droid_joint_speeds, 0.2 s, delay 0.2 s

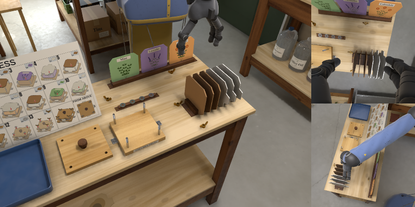R joints 130 12 -120 93 -69 38 58, 780 19 1109, 0 -1 -100, -32 95 -1, 126, tips 0 -76 177, 15 72 178, -15 72 178. Torso joints 603. Base. Camera 1572 -300 1626, -70 14 -70, 20 98 0

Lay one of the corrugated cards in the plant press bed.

[0.09, -0.08, -0.22, 0.01, 0.23, 0.02, -1.11, 0.36, 0.000, 0.027, 0.001, 0.000, -0.035, 0.000, 0.000, -0.035, 0.000, -0.004, 0.000, 0.000, 0.00]
